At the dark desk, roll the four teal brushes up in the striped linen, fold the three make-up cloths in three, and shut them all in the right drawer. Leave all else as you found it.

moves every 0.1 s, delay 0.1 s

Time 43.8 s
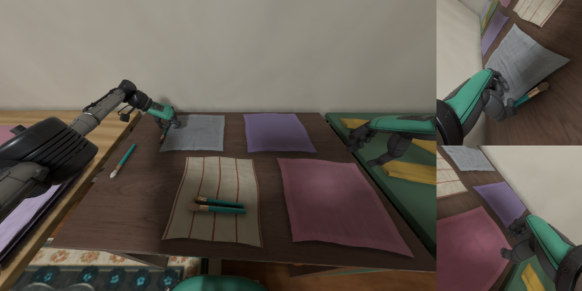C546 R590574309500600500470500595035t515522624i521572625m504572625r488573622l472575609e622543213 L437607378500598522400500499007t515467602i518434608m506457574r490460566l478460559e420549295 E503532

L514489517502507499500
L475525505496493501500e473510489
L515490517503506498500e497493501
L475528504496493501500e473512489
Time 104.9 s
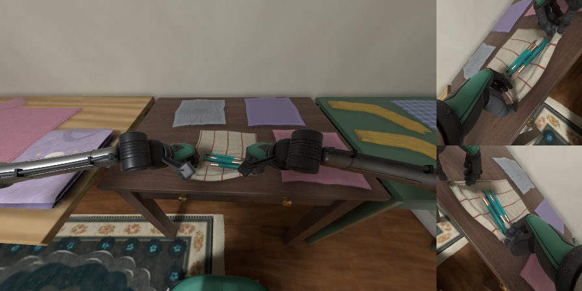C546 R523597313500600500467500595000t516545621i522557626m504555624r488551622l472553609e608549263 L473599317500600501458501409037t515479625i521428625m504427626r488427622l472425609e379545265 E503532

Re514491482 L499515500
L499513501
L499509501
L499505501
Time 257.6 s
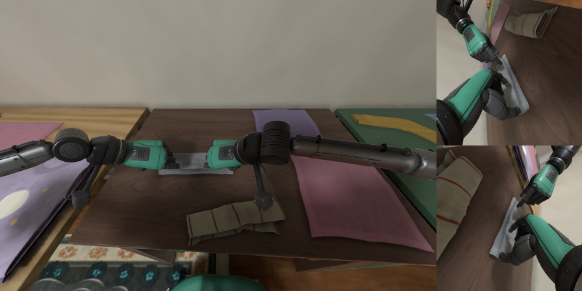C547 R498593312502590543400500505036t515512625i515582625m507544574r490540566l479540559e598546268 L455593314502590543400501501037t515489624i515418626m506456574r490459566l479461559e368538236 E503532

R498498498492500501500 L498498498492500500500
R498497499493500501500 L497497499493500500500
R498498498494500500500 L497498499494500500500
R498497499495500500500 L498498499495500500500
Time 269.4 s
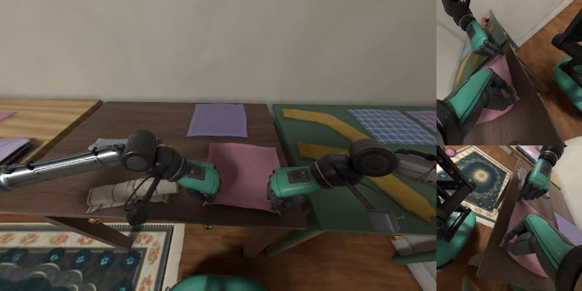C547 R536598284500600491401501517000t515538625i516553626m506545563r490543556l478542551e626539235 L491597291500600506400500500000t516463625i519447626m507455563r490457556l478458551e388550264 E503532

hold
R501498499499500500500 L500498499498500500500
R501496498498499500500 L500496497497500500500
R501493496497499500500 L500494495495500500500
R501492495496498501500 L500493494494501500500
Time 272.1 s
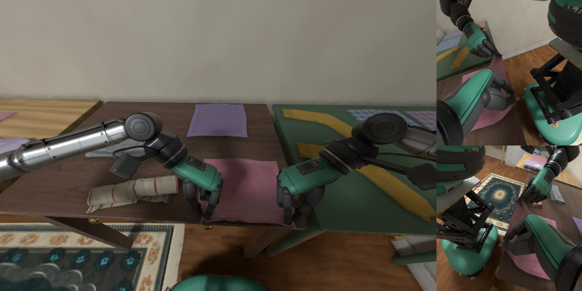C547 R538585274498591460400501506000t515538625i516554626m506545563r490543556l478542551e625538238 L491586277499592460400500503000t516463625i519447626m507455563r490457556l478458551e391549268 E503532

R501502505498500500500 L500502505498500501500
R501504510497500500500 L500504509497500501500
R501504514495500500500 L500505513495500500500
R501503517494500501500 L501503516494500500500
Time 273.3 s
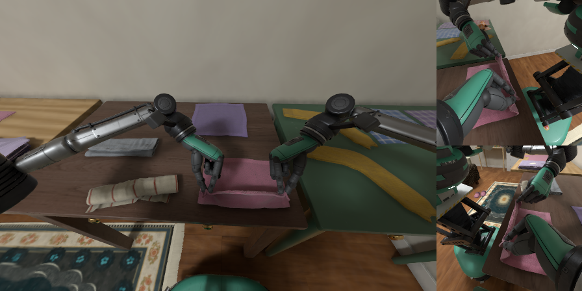C547 R539585291497580440400501506000t515538625i516554626m506545563r490543556l478542551e617541255 L492586294497580440400499503000t516462625i519447626m507455563r490457556l478458551e401553277 E503532

R502506514495500500500 L500506514494500500500
R501506511495500500500 L500506511495500500500
R501505508 L500505508497500501500
R501503505498500500500 L500503505498500501500
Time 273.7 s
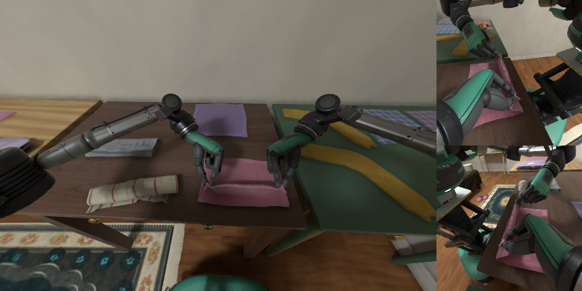C547 R539588297496575434400501506000t515538625i516554626m506545563r490543556l478542551e613544261 L492588300498575434400499503000t516462625i519447626m507455563r490457556l478458551e406555280 E503532

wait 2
L500499500
hold
R500499499 L500499499
R500498495501500500500 L499498496501500500500e495496499
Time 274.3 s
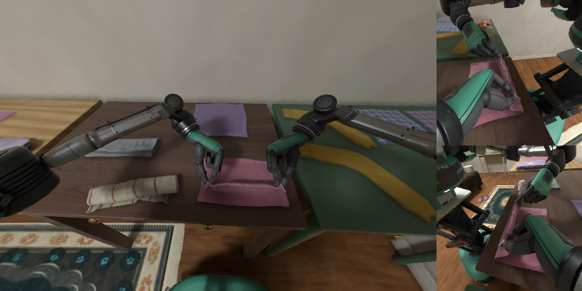C547 R539588298496574433400501506000t515538625i516554626m506545563r490543556l478542551e612545262 L493589301497574433400499503000t516462625i519447626m507455563r490457556l478458551e408555281 E503532

R500497491502500499500 L499497491502500500500e492495497
R499497486503500499500 L499496486504500499500
R499496483504500500500 L499496482504500499500
R499497479504500500500 L498498479504500500500
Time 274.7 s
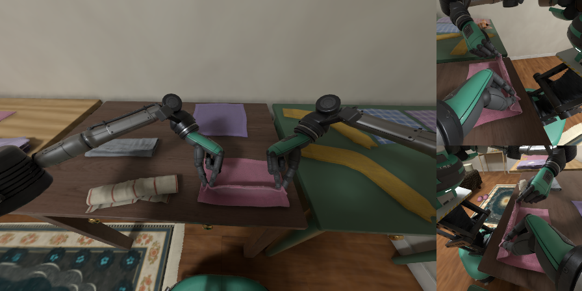C547 R539587295497576435400502506000t515538625i516554626m506545563r490543556l478542551e614544259 L492588298497576435400499503000t516462625i519447626m507455563r490457556l478458551e405554279 E503532

R499498477505500500500 L498499478505500500500
R499502475505500499500 L498502476505500500500
R499504474505500499500 L498503474505500500500
R499505479504500500500 L498504479504500500500
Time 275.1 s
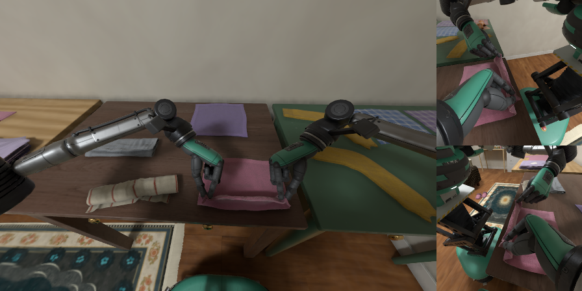C547 R539587286497580440400501506000t515538625i516554626m506545563r490543556l478542551e619543253 L492588289497580440400499503000t516462625i519447626m507455563r490457556l478458551e400554275 E503532

R499504487 L499503487
R500501502499500500500 L500501503499500500500
R501498515495500500500e493499514 L501498515495501500500
R502497523493500501500 L501498523493501500500
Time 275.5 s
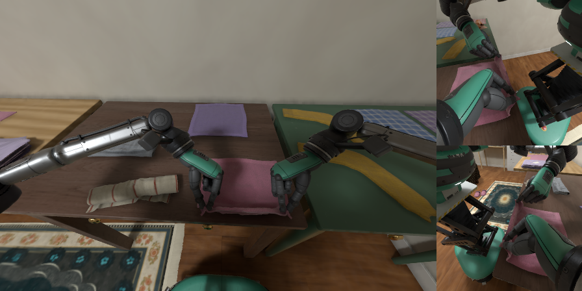C547 R538589281497581442400501507000t515538625i516554626m506545563r490543556l478542551e621543249 L492589284497582442400499503000t516462625i519447626m507455563r490457556l478458551e397554273 E503532

R502499523492500501500 L501500523492500500500e515500512
R502502519493500500500 L501502520493500500500
R501503516494500500500 L500502516494500501500
R501503512496499500500 L500503511496500501500
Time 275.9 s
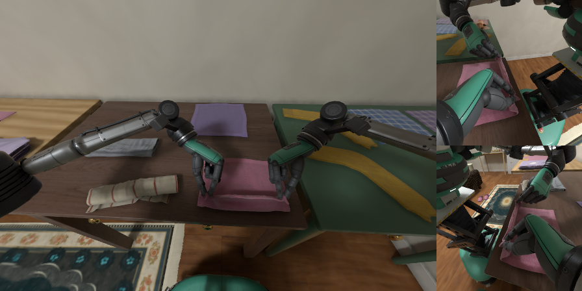C547 R539588290496575434400501507000t515538625i516554626m506545563r490543556l478542551e616544257 L492589293497575434400499503000t516462625i519447626m507455563r490457556l478458551e403554278 E503532

R501503508497499500500 L500503508497500501500
R501502504 L500502504
hold
hold
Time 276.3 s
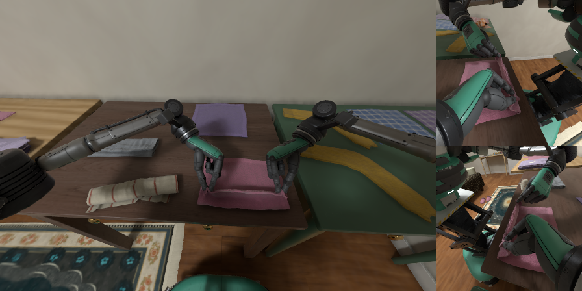C547 R539590293497572430400501506000t515538625i516554626m506545563r490543556l478542551e613545260 L492590296497572430400499504000t516462625i519447626m507455563r490457556l478458551e406555280 E503532

R500499499
hold
R500500501 L500500502
R501501504499500500500 L500501504499500500500
R501502507498500500500 L500502507498500500500
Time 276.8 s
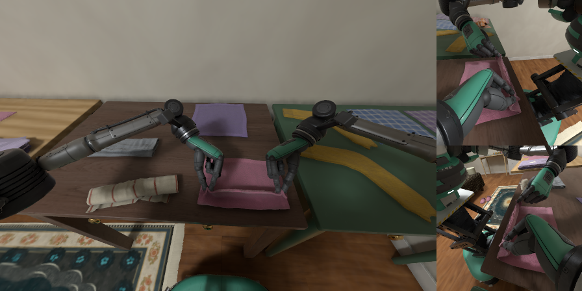C547 R539590294497572430400501506000t515538625i516554626m506545563r490543556l478542551e613545261 L492590297496572431400499504000t516462625i519447626m507455563r490457556l478458551e407556280 E503532

R501503508497500500500 L500503507497500500500
R501502506 L500502506
hold
hold
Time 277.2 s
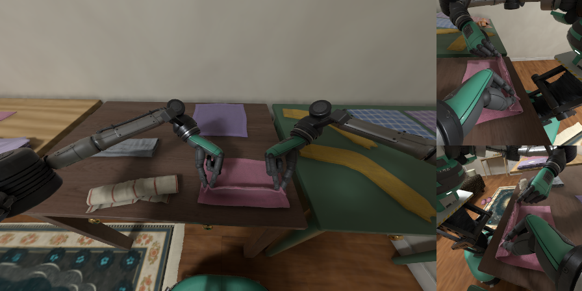C547 R539591296497569428400501506000t515538625i516554626m506545563r490543556l478542551e611546263 L493591299497570428400499503000t516462625i519447626m507455563r490457556l478458551e409556281 E503532

hold
R500501501 L499501502
R500502503t501510496i502490496m500500502r500500501l501499501 L499502503t500490497i499511496m500500502r500500501l500501501
R500502504t501498499i500503499m500499506r500499504l501498503 L500502504t500502499i498497499m500501506r500501504l501501504
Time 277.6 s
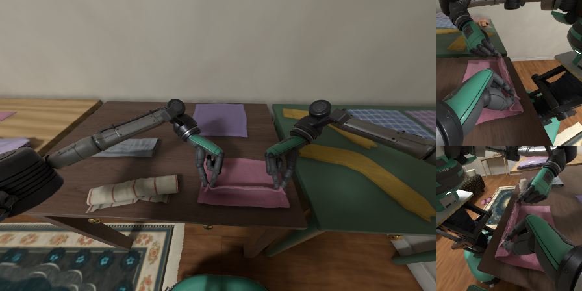C547 R539591297497570428400501506000t515538625i516554626m506545563r490543556l478542551e611546263 L493591300497570428400499503000t516462625i519447626m507455563r490457556l478458551e409556281 E503532

R501501504t500488499i499513499m500497509r500498508l500499505 L500501504t500511499i497486499m500503508r500502509l501502507
R501501504t500486500i499515499m500499505r500499505l500499504 L500501504t501514500i499484499m500501508l500501504
R500501503t500488500i499514499m500499504 L500501503t500512500i498485499m500500506
R500501502i499506500m500500502r500500502l500500502 L500501502t500506500i499494500r500500502l500500502
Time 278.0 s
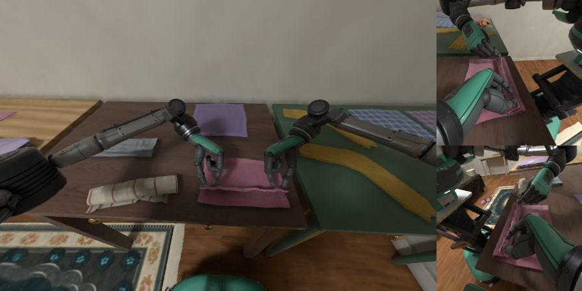C547 R539591298497569428400501506009t515530624i516564625m506543571r490541562l478540556e610547264 L492592301497570428400499503009t515471624i516436625m507457571r490459564l479460557e410557282 E503532

Rt500498500m500500502 Lt500501500
Rm500501502r500500502
Ri500499500r500500502l501500501 Li500501500
Ll501500501
Rt500501500r500499501
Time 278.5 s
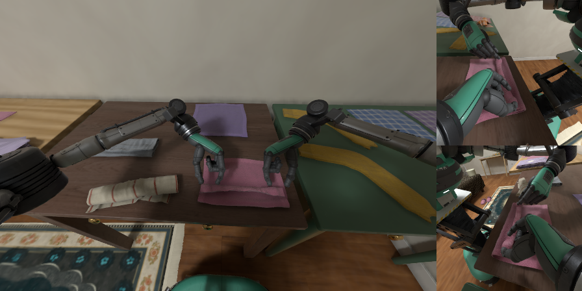C547 R539592299497569428400501506018t515524624i515570625m507543573r490541565l478540558e609547265 L492592302497570428400499503018t515476624i515430625m507457574r490459566l478460559e411557282 E503532

Rm500500501l500499501 Ll500501501
R500500502501500500500 L500500502501500500500
R501499506503500500500 L500499506502500500500
R502499512505500500500l501500501 L500499512505500500500
R502500517507500500500 L500500517507500499500
R503500520508500499500 L499501521509500499500
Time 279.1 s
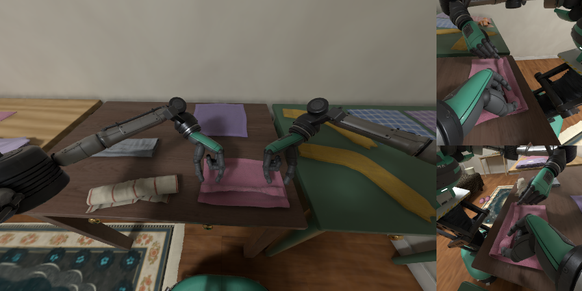C547 R540592302497572431400501506017t515525624i515570625m507543574r490540566l478539559e609547265 L492592305497572431400499504018t515476624i515430625m507457574r490459566l478461560e412556282 E503532

R503500522509500499500e495494507 L499501522509500500500
R503500523510500499500 L500500523510500500500e506491506
R503501524511500499500 L500501524510499500500
R503501524511500499500 L500501524511499500500
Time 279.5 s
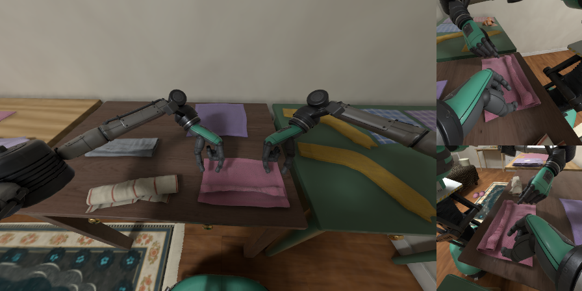C547 R541592311497580440400501506017t515525624i515570625m507543574r490540566l479539560e606545268 L492593314497580440400499503018t515476624i515430625m507457574r490459566l478461560e414554284 E503532

R503503523510500499500 L500503523511499500500
R503505521509500500500 L500505521509499500500
R503508518507499500500 L500508519507499500500
R502510514505499500500 L500510514505500500500
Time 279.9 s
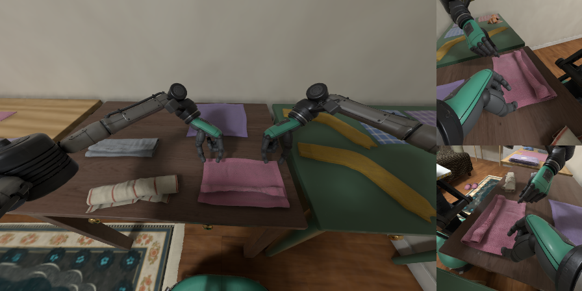C547 R542594321498587451400501506017t515525624i515570625m507543574r490540566l479539560e603544271 L492595324498588452400498502018t515476624i515430625m507457574r490459566l478461560e417552286 E503532

R501510510503499500500 L500509510
R501507506 L499507506502500500500
R501503502501500500500 L500503502
R500500500501500500500
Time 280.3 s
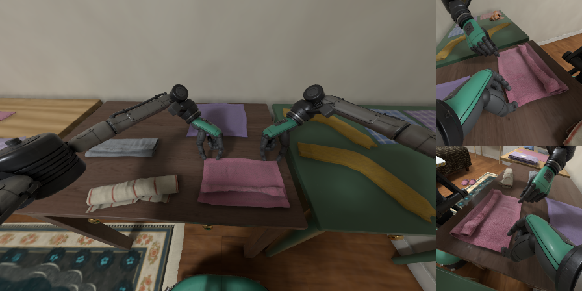C547 R542598325498589455400500505017t515525624i515570625m507543574r490540566l479539560e601546273 L492598329498590456400498502018t515476624i515430625m507457574r490459566l478461560e419553287 E503532

hold
hold
R498497495502500500500t500496500i500503500 L501497495502500500500t500503500i500497500
R496494490504500500500t500491500i500508500 L503494490504500499500t500509500i500492500
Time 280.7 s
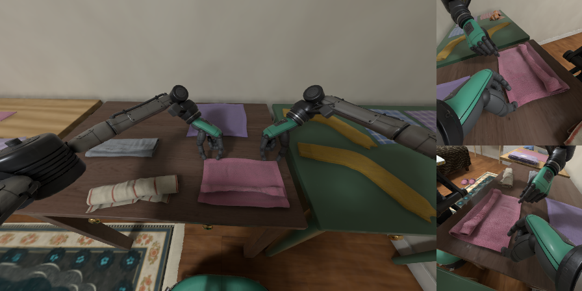C547 R542598326498590456400500505017t515525624i515570625m507543574r490540566l479539560e601546273 L492599329498590457400498502018t515476624i515430625m507457574r490459566l478461560e419553287 E503532

R493490484507500499500t500490500i500509500 L505490483507501499500t500510500i500491500
R491489480509500499500 L506489478509501499500e479494492
R490489477511500500500e522490479 L507489475510501499500
R490491476511500500500 L506490475511501499500t500501500
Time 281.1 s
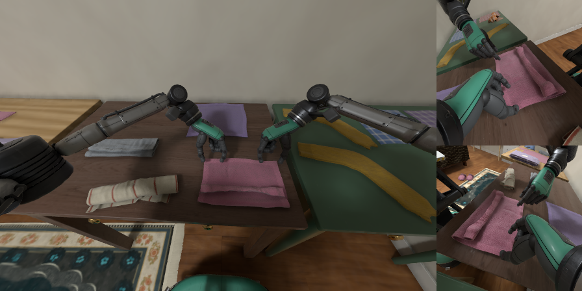C547 R540595320499593464400501505031t515515624i515579625m507543574r490540566l479539560e607544267 L494596323498593465400499503031t515485624i515421625m507457574r490459566l478461560e413552284 E503532

R490493476511500499500 L507492475512501499500
R490495476511500499500 L507494475512500499500
R490496476511500500500 L507496475511500499500
R491497477511500500500 L506496475511501499500
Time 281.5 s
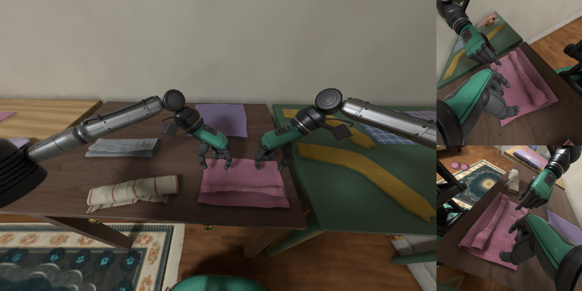C547 R536593311500598480400501505032t515514624i515579625m507543574r490540566l479539560e615541259 L497593314499598480400500503033t515486624i515421625m507457574r490459566l478461560e405550280 E503532

R492498477511500499500 L505497476511501499500
R493498478511500499500 L505497476511501499500
R494499478512500499500 L504499478511500499500
R496500479512500500500 L503500479512500500500
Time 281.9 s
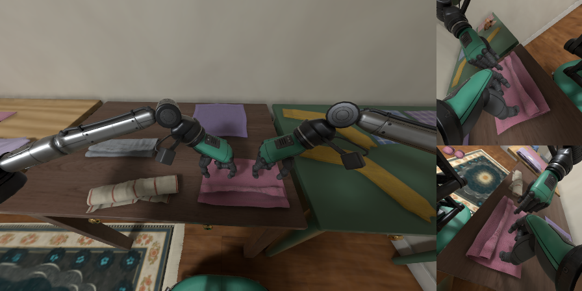C547 R533592303500600496400501505032t515514624i515579625m507543574r490540566l479539560e620540251 L499592305500600496400500504033t515486624i515421625m507457574r490459566l478461560e399549277 E503532

R498502479511500500500 L501502479512500500500
R499503479511500499500 L500503478511501499500
R499506480511500499500 L498506480511500499500e489498490
R499508483511500499500 L498507483511500499500
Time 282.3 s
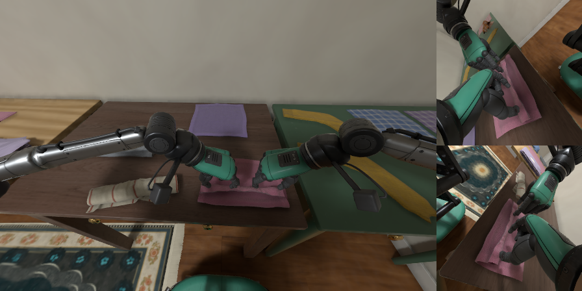C547 R532592295501599512400500505032t515514624i515579625m507543574r490540566l479539560e624539242 L500592297500599512400500505033t515486624i515421625m507457574r490459566l478461560e395549273 E503532

R500511488509500499500 L499510488510500500500
R500512493507499499500 L499512492507500500500
R500514496504499500500 L500513497504500500500
R500513498503500500500 L500513499
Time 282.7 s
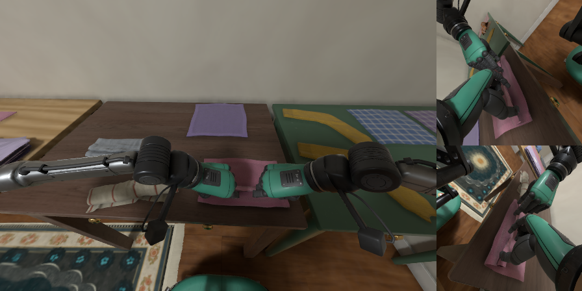C547 R532596290502597525400500505032t515514624i515579625m507543574r490540566l479539560e626539235 L499596292501597526400500505033t515486624i515421625m507457574r490459566l478461560e392550270 E503532

R500508499 L500509500501500500500
R500503500
R500500500
hold
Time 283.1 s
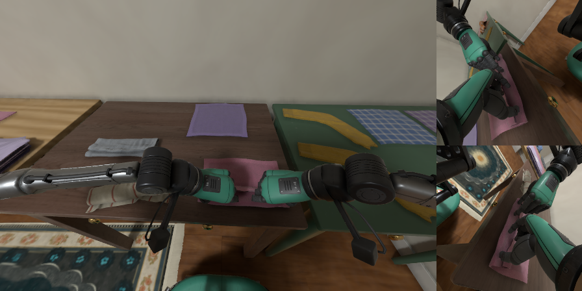C547 R532599290501596528400500505032t515514624i515579625m507543574r490540566l479539560e626540234 L499600291501596528400500505033t515486624i515421625m507457574r490459566l478461560e392551269 E503532

hold
R500500501 L500500501501500500500
R500501502501500500500 L500500502
R500501503503500500500 L500501503502500500500
R500501504503500500500 L500501504503500499500
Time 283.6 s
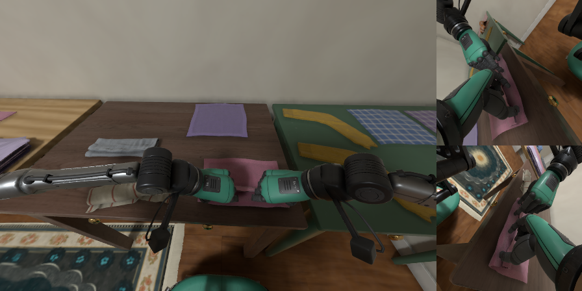C547 R532600290501596529400500505032t515514624i515579625m507543574r490540566l479539560e626540234 L499600292501596528400500505033t515486624i515421625m507457574r490459566l478461560e392551269 E503532

R501500504504500499500 L501500504504500499500
R501500505504500499500 L500499504504500500500
R501499505504500500500 L500499505505500500500
R500499506504500500500 L500499506504500500500
